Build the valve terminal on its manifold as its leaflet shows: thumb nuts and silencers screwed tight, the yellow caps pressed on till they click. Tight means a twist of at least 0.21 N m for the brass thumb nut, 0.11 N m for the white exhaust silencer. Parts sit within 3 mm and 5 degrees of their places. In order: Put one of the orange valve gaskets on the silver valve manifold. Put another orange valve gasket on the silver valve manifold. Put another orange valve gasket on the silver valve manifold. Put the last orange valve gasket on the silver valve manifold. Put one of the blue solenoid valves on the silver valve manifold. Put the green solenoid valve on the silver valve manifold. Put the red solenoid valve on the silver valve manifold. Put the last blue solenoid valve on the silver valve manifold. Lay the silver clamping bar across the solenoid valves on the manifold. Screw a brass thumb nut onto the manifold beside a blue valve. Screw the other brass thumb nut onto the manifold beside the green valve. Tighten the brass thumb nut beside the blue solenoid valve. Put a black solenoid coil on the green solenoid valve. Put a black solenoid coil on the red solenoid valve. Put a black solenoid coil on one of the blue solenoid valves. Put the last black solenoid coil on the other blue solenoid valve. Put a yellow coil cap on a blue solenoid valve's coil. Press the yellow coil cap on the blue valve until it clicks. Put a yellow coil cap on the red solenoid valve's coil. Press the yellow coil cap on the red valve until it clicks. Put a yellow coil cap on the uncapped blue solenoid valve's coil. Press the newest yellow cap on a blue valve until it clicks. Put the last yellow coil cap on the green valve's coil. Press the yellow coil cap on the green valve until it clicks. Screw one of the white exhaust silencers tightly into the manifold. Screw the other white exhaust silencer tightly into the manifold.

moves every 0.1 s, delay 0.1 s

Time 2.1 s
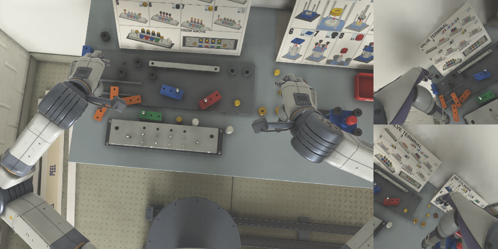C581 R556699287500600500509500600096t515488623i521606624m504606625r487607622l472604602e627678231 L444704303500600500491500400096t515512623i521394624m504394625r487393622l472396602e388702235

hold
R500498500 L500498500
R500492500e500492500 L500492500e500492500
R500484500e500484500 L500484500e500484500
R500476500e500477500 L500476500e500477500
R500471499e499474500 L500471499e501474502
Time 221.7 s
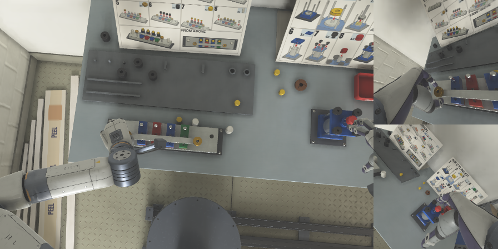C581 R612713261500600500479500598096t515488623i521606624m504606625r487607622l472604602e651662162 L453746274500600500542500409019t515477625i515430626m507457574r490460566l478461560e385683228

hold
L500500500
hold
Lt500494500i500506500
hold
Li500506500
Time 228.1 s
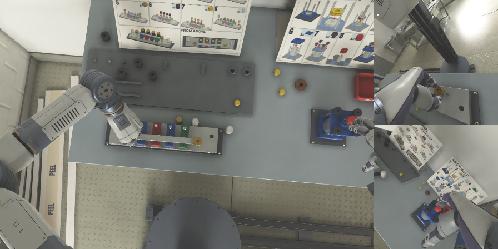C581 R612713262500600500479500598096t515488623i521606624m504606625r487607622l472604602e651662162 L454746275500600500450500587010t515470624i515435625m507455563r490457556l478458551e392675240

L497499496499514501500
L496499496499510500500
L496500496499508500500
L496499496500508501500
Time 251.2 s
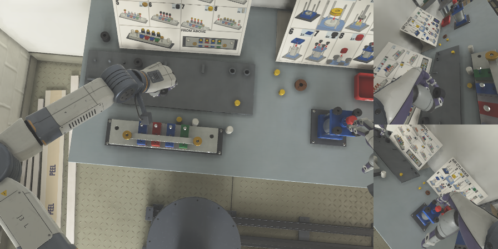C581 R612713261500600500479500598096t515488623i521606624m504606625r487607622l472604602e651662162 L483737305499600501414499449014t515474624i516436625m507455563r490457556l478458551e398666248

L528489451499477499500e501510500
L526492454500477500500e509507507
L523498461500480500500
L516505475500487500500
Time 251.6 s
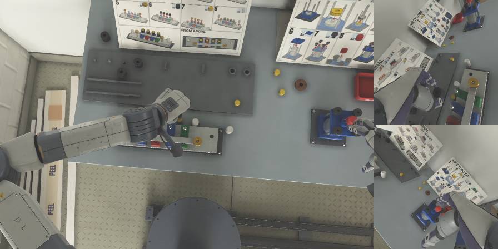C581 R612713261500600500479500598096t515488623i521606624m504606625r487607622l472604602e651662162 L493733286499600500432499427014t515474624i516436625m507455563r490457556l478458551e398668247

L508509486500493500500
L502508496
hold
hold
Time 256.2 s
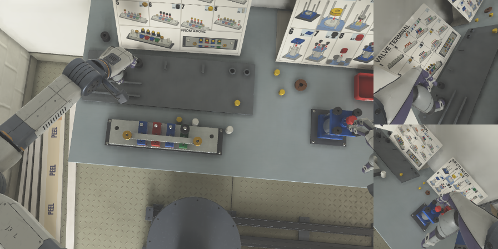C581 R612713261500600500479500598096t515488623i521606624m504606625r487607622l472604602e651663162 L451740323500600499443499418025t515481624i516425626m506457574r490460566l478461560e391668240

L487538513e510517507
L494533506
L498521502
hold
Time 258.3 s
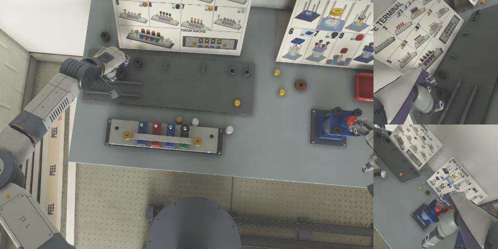C581 R612713261500600500479500598096t515488623i521606624m504606625r487607622l472604602e651662162 L444759330500600499442499419025t515481624i516425626m506457574r490460566l478461560e396678244

L500509500t500488500i500512500
L500505500t500488500i500512500
Lt500499500i500502500
Lt500496498i500506498m500500499r500499499l501500499
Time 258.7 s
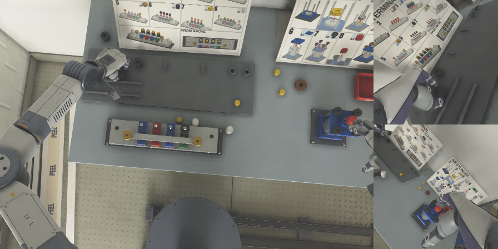C581 R612713261500600500479500598096t515488623i521606624m504606625r487607622l472604602e651662162 L444763330500600499442499419013t515473625i515433626m506457574r490460566l478461560e397680244

Lt500490497i501511497m500500497r500500497l501500497
Lt501487496i501513496
Lt501488497i502511497m500500497r500500497
Lt501487497i502512497m500500497r500500497l501500497
Lm500500497r500500497
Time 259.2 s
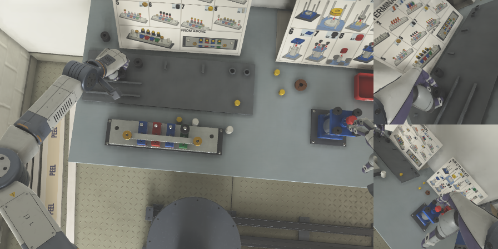C581 R612713261500600500479500598096t515488623i521606624m504606625r487607622l472604602e651662162 L444763330500600499442499419012t515473624i515435625m506457571r490460563l479461557e397680244

Lm500500497r500500497
Lm500500497r500500497l500500498
L500496500
L500489500m500500497r500499497l500500498
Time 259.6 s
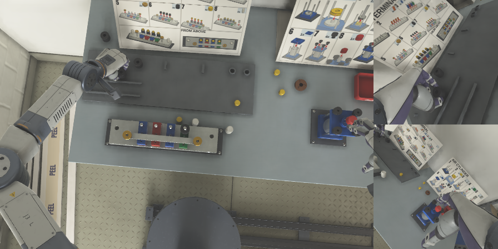C581 R612713261500600500479500598096t515488623i521606624m504606625r487607622l472604602e651662162 L444763330500600500442499419012t515473624i516435625m506457567r490460560l479461554e397680244

L502476498500499500500
L504461493e488475494
L510453483500497500500m500499498r499499499l500499499
L517453472500496500500
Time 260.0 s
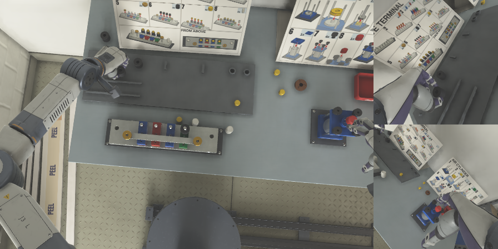C581 R612713262500600500479500598096t515488623i521606624m504606625r487607622l472604602e651662162 L445755329500600500443499418012t515472624i516434626m506457564r491459557l479461552e395675243

L524463461500494500500
L529474455500493500500m500499499r500498499l500499499
L531482451500492500500
L533485449500492499500
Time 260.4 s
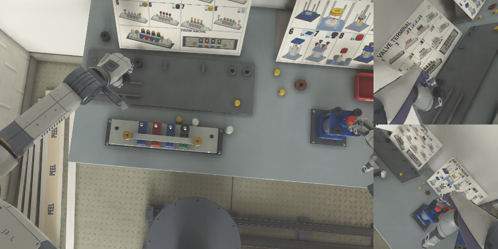C581 R612713261500600500479500598096t515488623i521606624m504606625r487607622l472604602e651662162 L453740316499600500448500414013t515472624i516434626m506455563r490458557l478459552e388667237

L533486449500492499500
L533488449499492499500
L532490451499492500500
L530495454499493500500e506503508
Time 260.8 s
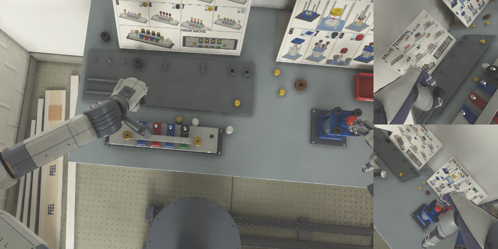C581 R612713261500600500479500598096t515488623i521606624m504606625r487607622l472604602e651662162 L466734296500600501458501409013t515472624i516434626m506455562r490457556l478459551e385667233

L523502465500495500500e506502509
L514509478500497500500e505505507
L506510490
L502507497
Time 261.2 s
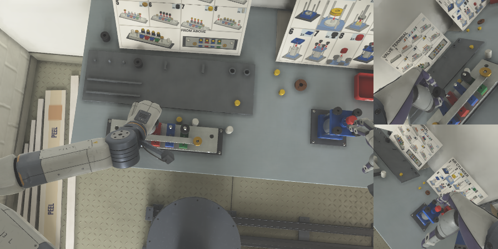C581 R612713261500600500479500598096t515488623i521606624m504606625r487607622l472604602e651662162 L475734282500600501465501406013t515472624i516434626m506455562r490457556l478459551e387668236

L500502500499500500500
L500500500
hold
hold
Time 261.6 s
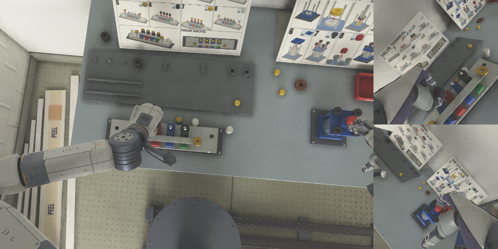C581 R612713261500600500479500598096t515488623i521606624m504606625r487607622l472604602e651662162 L475736281500600500465500406013t515472624i516434626m506455562r490457556l478459551e388669236

L500500500
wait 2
L500501500
L500503500
L500505500
L500506500
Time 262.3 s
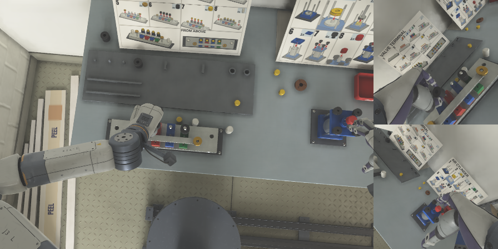C581 R612713261500600500479500598096t515488623i521606624m504606625r487607622l472604602e651662162 L475737281500600500465500406013t515472624i516434626m506455562r490457556l478459551e388670236

L500506500
L500506500
L500504500
L500502500
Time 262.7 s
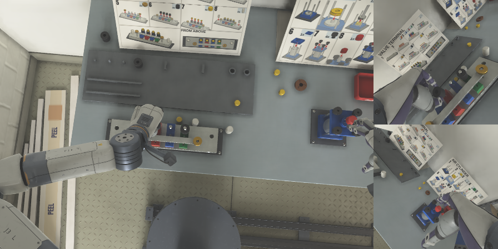C581 R612713261500600500479500598096t515488623i521606624m504606625r487607622l472604602e651662162 L475739281500600500465500406013t515472624i516434626m506455562r490457556l478459551e388671236

hold
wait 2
L500504500
L500508500
L500512500
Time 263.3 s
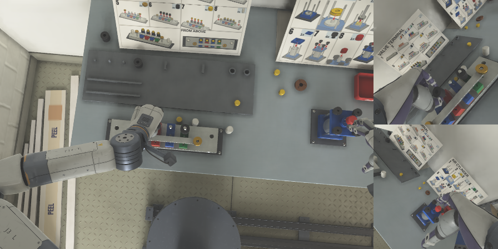C581 R612713261500600500479500598096t515488623i521606624m504606625r487607622l472604602e651662162 L475740281500600500465500406013t515472624i516434626m506455562r490457556l478459551e388671236

L500513500t502491498i501509497
L500513500t500497499i500503499
L500511500t500501500i500499500
L500507500t499503500i500497500
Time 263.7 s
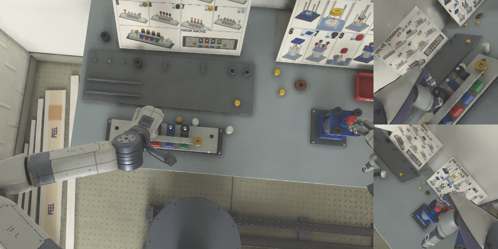C581 R612713261500600500479500598096t515488623i521606624m504606625r487607622l472604602e651662162 L475744281500600500465500406013t516473624i515434625m506455562r490457556l478459551e389674237

Lt500503500i501497500
hold
Li500498500m500501503r500501502l500501501
Lm500501506r500503503l500502505
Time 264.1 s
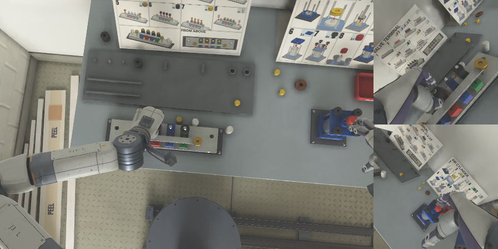C581 R612713261500600500479500598096t515488623i521606624m504606625r487607622l472604602e651662162 L475746281500600500465500406018t515476624i516431625m506455562r490457556l478459551e389675237

L500496500i499499500r500502506l500501504
L500489500m500500506r500501504
L499478504t500505500i500495500m500500506r500500503l501500502e496486499
L497466511i500496500m500500502r500500502
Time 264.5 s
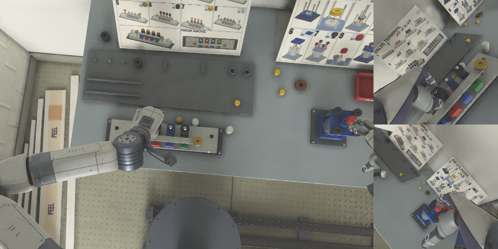C581 R612713261500600500479500598096t515488623i521606624m504606625r487607622l472604602e651662162 L475745281500600500465500406019t515476624i515430625m506456568r490460561l478460555e389674237

L493464523m500500502r500500502
L489473538m500500502r500500502l500500502
L485488549r500500502
L483501556r500500502l500500502
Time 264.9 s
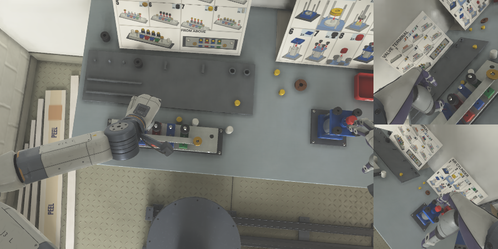C581 R612713261500600500479500598096t515488623i521606624m504606625r487607622l472604602e651662162 L473733289500600500465500406025t515481624i515426625m506456572r490460563l479461557e388667236

L483509557m500500501r500500502l500500502e511499513
L483512558e513499515
L483512557e517500518
L483513557
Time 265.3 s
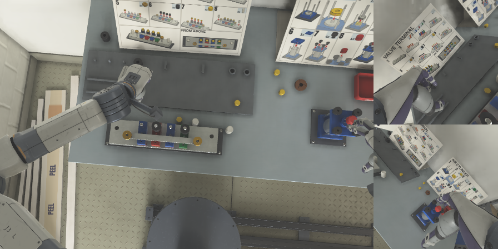C581 R612713261500600500479500598096t515488623i521606624m504606625r487607622l472604602e651662162 L466735311500600500465500406025t515481624i515425625m506456574r490460566l478461559e392666241

L484519552
L486525546
L488532536
L492538525
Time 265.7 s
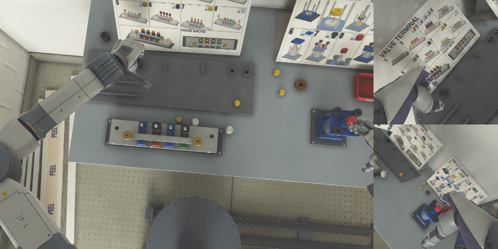C581 R612713261500600500479500598096t515488623i521606624m504606625r487607622l472604602e651662162 L460741331500600500465500406025t515481624i515425625m506456574r490460566l478461560e399669248

L495537514
L498531506e511513506
L500519502
hold
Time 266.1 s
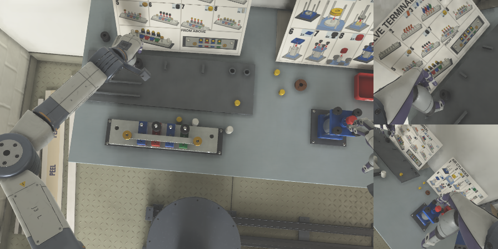C581 R612713262500600500479500598096t515488623i521606624m504606625r487607622l472604602e651662162 L458754338500600500465500406025t515481624i515425625m506456574r490460566l478461560e405676252

hold
L500500499
hold
hold
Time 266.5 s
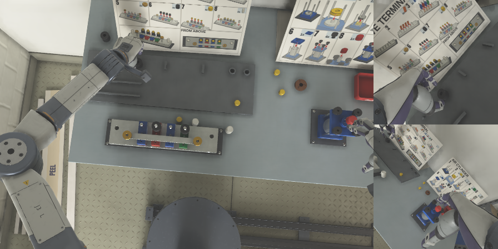C581 R612713261500600500479500598096t515488623i521606624m504606625r487607622l472604602e651662162 L458756338500600500465500406025t515481624i515425625m506456574r490460566l478461560e406677252

hold
L500507500
L499513500499499500500
L499517500
L499515500t500495500i500506500
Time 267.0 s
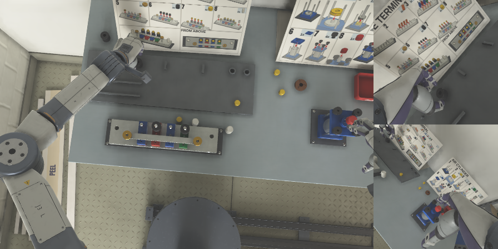C581 R612713261500600500479500598096t515488623i521606624m504606625r487607622l472604602e651662162 L458759338500600500465500406025t515481624i515425625m506456574r490460566l478461560e407678253

L500509500t500489500i500512500
L500504500t500489500i500512500
Lt500490501i500506500
Lt500501500i500503499
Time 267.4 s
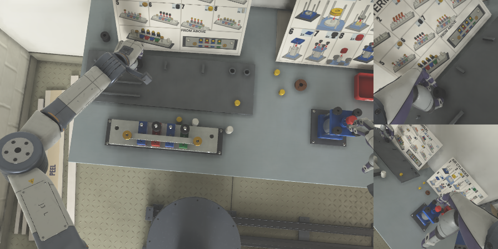C581 R612713261500600500479500598096t515488623i521606624m504606625r487607622l472604602e651662162 L458763338500600499466500406014t515474624i515434626m506456574r490460566l478461560e408680253

Lt501496498i501508497m500500498r500500499l501500499
Lt501491497i502513496m500500497r500500497l501500497
Lt501489497i502514496
Lt501488497m500500497r500500497
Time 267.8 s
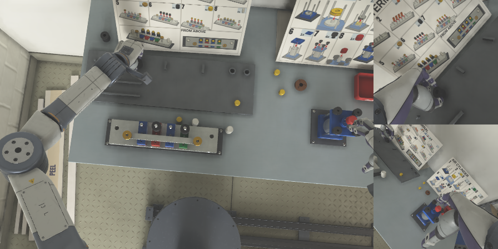C581 R612713262500600500479500598096t515488623i521606624m504606625r487607622l472604602e651662162 L458763338500600500466500406013t515473624i515435625m506456573r490460565l479461559e408680253

Lm500500497r500500497l501500498
Lm500500497l501500498
Lm500500497r500500497l500500498
L500495500m500500497r500500497l500500498
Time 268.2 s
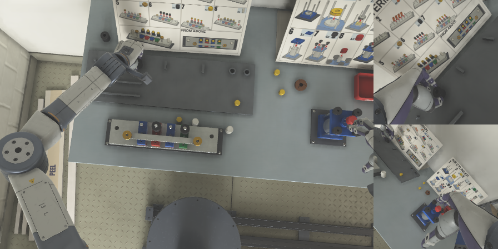C581 R612713262500600500479500598096t515488623i521606624m504606625r487607622l472604602e651662162 L458763338500600500466500406012t515473624i515435625m507456569r490460561l479461555e408680253

L500488499
L503474495m500500497r500499497l500499498
L506459487
L512453475e479474489
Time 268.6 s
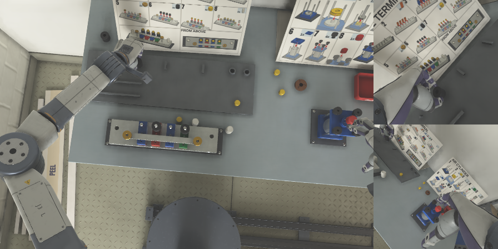C581 R612713262500600500479500598096t515488623i521606624m504606625r487607622l472604602e651662162 L458757337500600499466499406013t515473624i515435625m507456565r491459558l479460553e406678252

L518458461m500499498r499499499l500499499e478477486
L524468450e479482485
L527477446
L528483443r500499499l500499499
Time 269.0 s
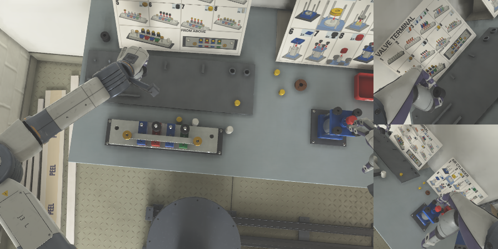C581 R612713261500600500479500598096t515488623i521606624m504606625r487607622l472604602e651662162 L466742322500600500466500406013t515473624i515435625m507455563r490458557l478459552e398670247

L528483443500501500500
L528484443
L528484443e496497497
L527488445e502498502
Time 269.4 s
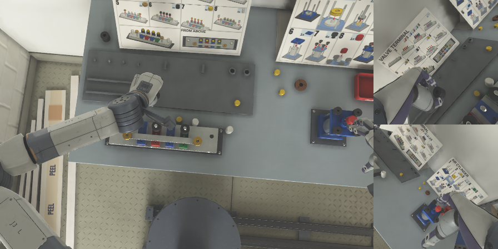C581 R612713261500600500479500598096t515488623i521606624m504606625r487607622l472604602e651663162 L476735300500600501465501406013t515473624i515435625m507455563r490458556l478458551e394669243

L526493447e505501505
L521502458e507505507
L513509474
L505511489
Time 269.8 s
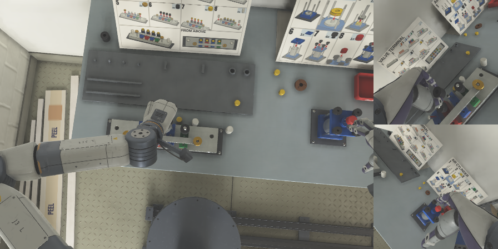C581 R612713261500600500479500598096t515488623i521606624m504606625r487607622l472604602e651662162 L485733282500600501465501406013t515473624i515435625m507455563r490458556l478458551e395669244

L502507497
hold
hold
hold
hold
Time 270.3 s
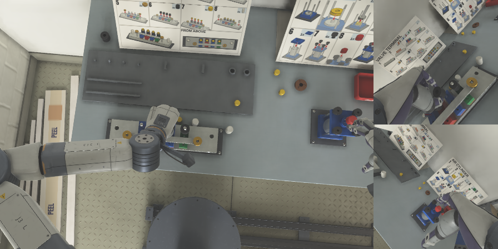C581 R612713261500600500479500598096t515488623i521606624m504606625r487607622l472604602e651662162 L486736280500600500465500406013t515473624i515435625m507455563r490458556l478458551e396671245

L499500500500500499500
hold
hold
hold
L501500500
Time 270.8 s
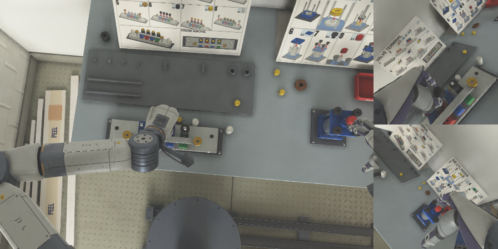C581 R612713261500600500479500598096t515488623i521606624m504606625r487607622l472604602e651662162 L486736280501600500465500406013t515473624i515435625m507455563r490458556l478458551e396671245

L501501500
L501503500
L500505500
L500506500
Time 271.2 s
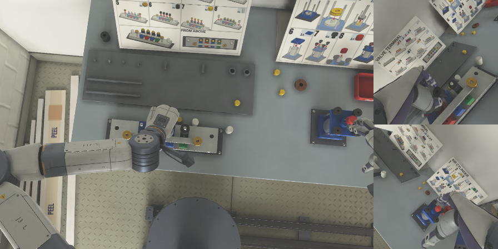C581 R612713261500600500479500598096t515488623i521606624m504606625r487607622l472604602e651662162 L486737280501600500465500406013t515473624i515435625m507455563r490458556l478458551e396671245

L500506500
L500505500
L500503500
hold
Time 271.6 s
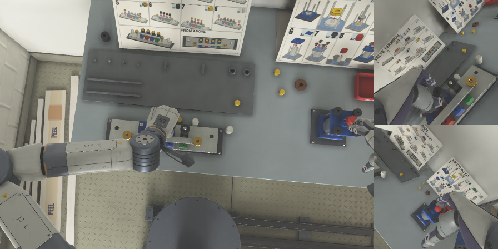C581 R612713261500600500479500598096t515488623i521606624m504606625r487607622l472604602e651662162 L486739280501600500465500406013t515473624i515435625m507455563r490458556l478458551e396673245

hold
L500500500
hold
L500502500
L500506500
L500510500t500489497r500499500
L500513500
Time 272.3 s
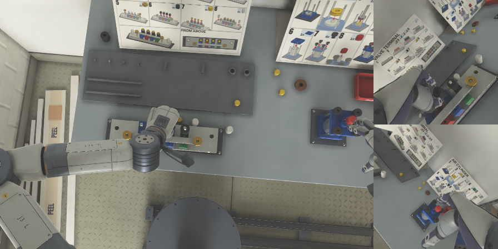C581 R612713261500600500479500598096t515488623i521606624m504606625r487607622l472604602e651662162 L486740280501600500465500406013t515473624i515435625m507455563r490458556l478458551e396673245

L500514500t500494499i501507499
L499513499t501500500i500499500r500501500
L500509500t501502500i500498500
L500505500499500500500t500503500i500496500
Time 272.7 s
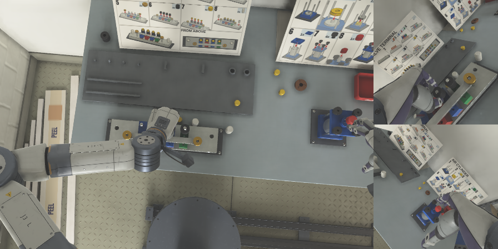C581 R612713261500600500479500598096t515488623i521606624m504606625r487607622l472604602e651662162 L486745280501600500465500406014t515474624i515434626m507455563r490457556l478458551e397676245

L500501500t500503500
Li500498500
Lt500501500i500498500m500501505r500501504l500502504
L500498500m500501506l500501503
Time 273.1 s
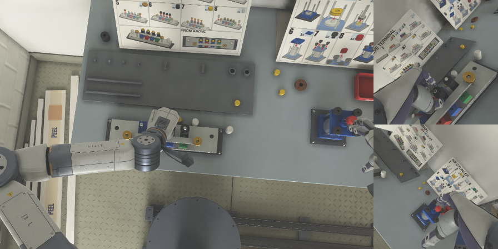C581 R612713261500600500479500598096t515488623i521606624m504606625r487607622l472604602e651662162 L486746280501600499465499406019t515477624i515431626m507455563r490458556l478458551e397677245

L500492500m500500506r500501507l501502506
L499483502500499500500t500504500i500496500m500500506l500500503e499488501
L494472509501498500500i500496500m500501505r500501504l500500503
L487467519501496501500r500500502l500500502
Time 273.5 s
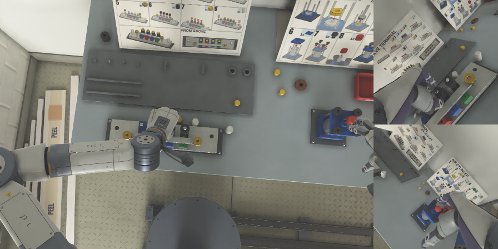C581 R612713262500600500479500598096t515488623i521606624m504606625r487607622l472604602e651662162 L486743280501600499465500406020t515478624i515429626m507456570r490459563l478460556e397675245

L477476533501494501500m499500502r500500502
L469490545501492500500r500500502
L464503552501491500500l501500501
L464510552501490500500e497499497
